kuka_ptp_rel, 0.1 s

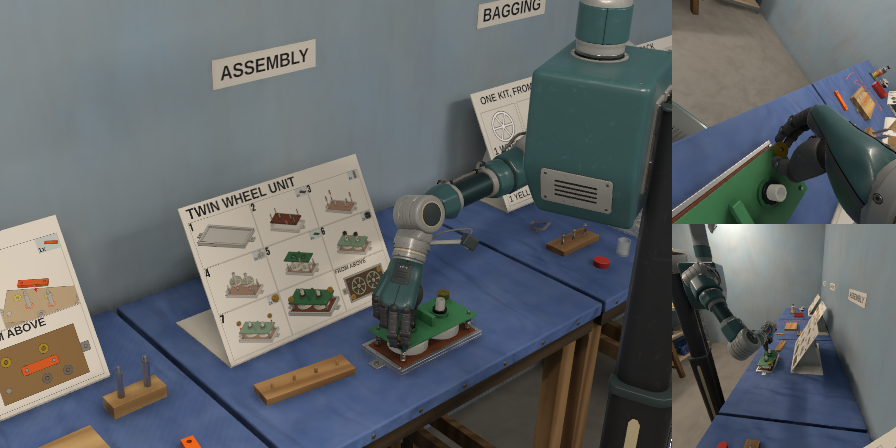R joints 32 36 -74 110 61 -55 -36, 317 39 66, 0 -1 -100, -13 99 -1, 18, tips 14 30 124, 24 64 125, 7 63 126, -10 40 62, -21 40 56. Torso joints 842. Base. Camera -258 1300 980, 44 -78 -45, -87 -50 1

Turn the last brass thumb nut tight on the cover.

PTP_REL {A1 -6.54, A2 -0.89, A3 4.32, A4 2.79, A5 -12.41, A6 -1.55, A7 13.43}
GRIP(3.8)
SET_ring({ring_x 0.0, ring_y 0.0, ring_z -1.3})
